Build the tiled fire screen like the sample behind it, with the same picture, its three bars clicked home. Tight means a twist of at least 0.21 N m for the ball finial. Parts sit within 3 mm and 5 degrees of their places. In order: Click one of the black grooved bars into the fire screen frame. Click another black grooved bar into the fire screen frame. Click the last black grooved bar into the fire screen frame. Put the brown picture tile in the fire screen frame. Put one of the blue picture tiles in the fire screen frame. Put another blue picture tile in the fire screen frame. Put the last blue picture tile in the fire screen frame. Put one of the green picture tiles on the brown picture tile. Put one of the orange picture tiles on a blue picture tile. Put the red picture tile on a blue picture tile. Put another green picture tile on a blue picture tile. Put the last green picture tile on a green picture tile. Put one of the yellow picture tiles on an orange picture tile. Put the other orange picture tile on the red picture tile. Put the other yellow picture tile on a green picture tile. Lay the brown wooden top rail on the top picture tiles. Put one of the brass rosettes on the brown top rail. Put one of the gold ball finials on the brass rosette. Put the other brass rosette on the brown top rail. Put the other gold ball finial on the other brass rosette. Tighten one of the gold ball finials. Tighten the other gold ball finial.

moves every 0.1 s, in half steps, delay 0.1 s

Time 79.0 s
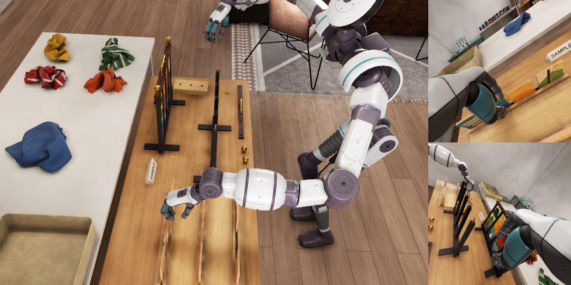C543 R519754722488599488436483425041t521527653i530588655m506588654e630728812 L482828498497600501600503496024t521464653i530420655m506420654e623769488

L456508458
L479504480
L493500495
hold
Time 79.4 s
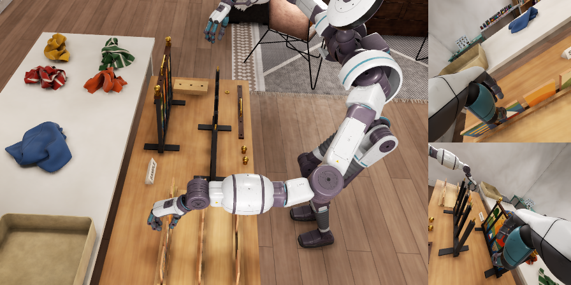C543 R518754722489599488436483425041t521527653i530588655m506588654e630728812 L472830489497600501600503497024t521464653i530420655m506420654e613770494

hold
hold
hold
L500514500t500499500
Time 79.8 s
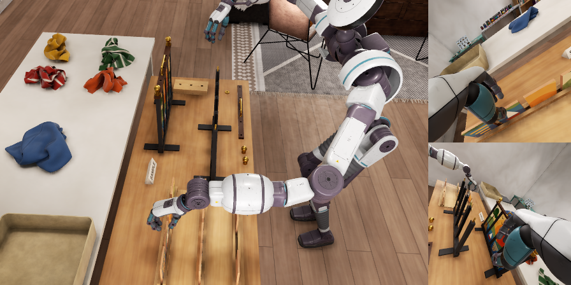C543 R519754722488599488436483425041t521527653i530588655m506588654e630728812 L472829489496600500600504497024t521464653i530420655m506420654e613770494

L500528500t500495499i499503499m500502499
L502546500500500498500t500499500i499501500m500501500
L500548500t500498500i500501500
L502546500t501492498i500505499m500502499e497510506
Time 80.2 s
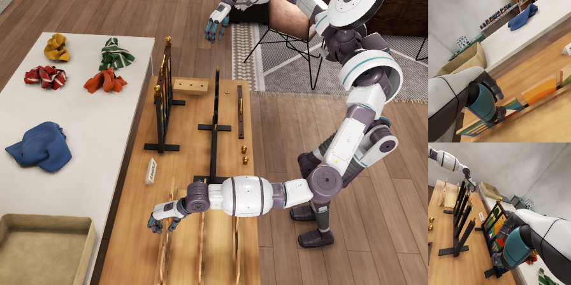C543 R519754722488599488436483425041t521527653i530588655m506588654e630728812 L472836489497600500600503497020t522462653i529421654m506421654e612772495

L502534500498500500500t501484496i500510497m500505498
L502518498t500502500i500499500m499500500
Lt500501500i500499500m500501500
Lt499511503i500495502m500499501
